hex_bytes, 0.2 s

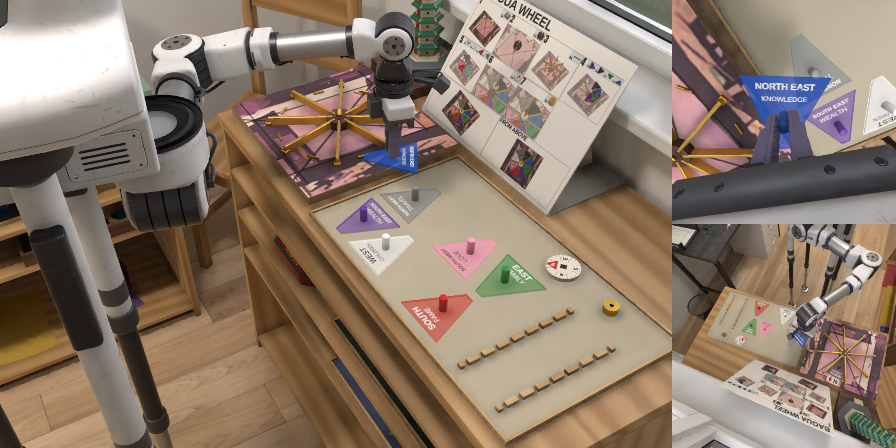R 69 840 1196, -1 100 -1, 20 -1 -98, 13. Base. Camera 939, -3 65 76, 100 4 0

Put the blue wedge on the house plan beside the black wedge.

82D52D8097F68019CCFFF800800800
